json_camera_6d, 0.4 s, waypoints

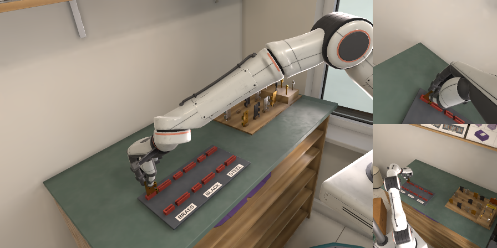R -126 183 867, 6 82 56, -70 -37 62, 0, tips 21 58 176, 33 77 178, 9 77 177, -14 61 79, -31 59 72. Base. Camera 671, -11 -85 -51
{"arm": {"position": [-0.126, 0.183, 0.867], "rotation": [-0.715, 0.432, -0.550, -0.697, -0.368, 0.616], "gripper": 0.000, "thumb": [0.021, 0.058, 0.176], "index": [0.033, 0.077, 0.178], "middle": [0.009, 0.077, 0.177], "ring": [-0.014, 0.061, 0.079], "little": [-0.031, 0.059, 0.072]}, "base": [0.000, 0.000, 0.000]}

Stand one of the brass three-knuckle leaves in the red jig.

{"arm": {"position": [-0.126, 0.184, 0.867], "rotation": [-0.715, 0.433, -0.550, -0.696, -0.368, 0.616], "gripper": 0.003, "thumb": [0.021, 0.055, 0.177], "index": [0.033, 0.080, 0.178], "middle": [0.009, 0.081, 0.178], "ring": [-0.015, 0.060, 0.079], "little": [-0.031, 0.059, 0.072]}, "base": [0.000, 0.000, 0.000]}
